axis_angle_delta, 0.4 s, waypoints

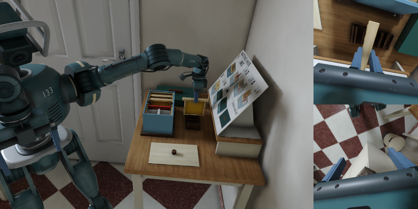R 347 -63 344, 0 0 -100, 0 100 0, 110. L 243 722 152, 0 0 -100, -68 74 0, 19. Base. Camera 844 -97 762, -62 56 -54, 66 75 1

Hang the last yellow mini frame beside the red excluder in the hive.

right position: 0.0 0.0 0.0
left position: -0.8 -0.7 8.8; rotation: -0.46 0.87 -0.17 0.1; gripper: 0.0
base: 0.0 0.0 0.0
